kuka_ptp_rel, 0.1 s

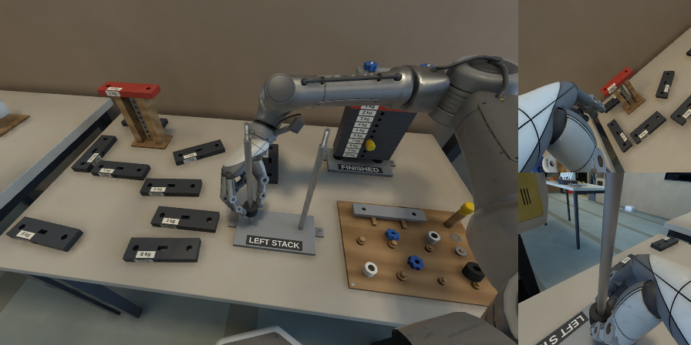R joints 78 53 -71 118 131 -63 -23, 417 -49 85, -48 -9 -87, -21 98 1, 25, tips 15 30 134, 26 71 135, 7 71 135, -11 47 60. L joints 71 101 -35 113 111 -77 13, 533 420 374, 0 0 -100, -91 42 0, 104, tips 9 10 133, 25 -112 135, 7 -113 135, -11 -113 131. Torso joints 563. Base. Head -11 47. Camera 133 -14 501, 67 -13 -73, -19 -98 0

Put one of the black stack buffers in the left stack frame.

R: PTP_REL {A1 -1.17, A2 -0.55, A3 -0.61, A4 -0.31, A5 -1.32, A6 0.47, A7 -0.49}
R: GRIP(10.1)
L: PTP_REL {A1 -0.39, A2 -0.05, A3 0.46, A4 0.00, A5 -0.04, A6 -0.08, A7 0.04}
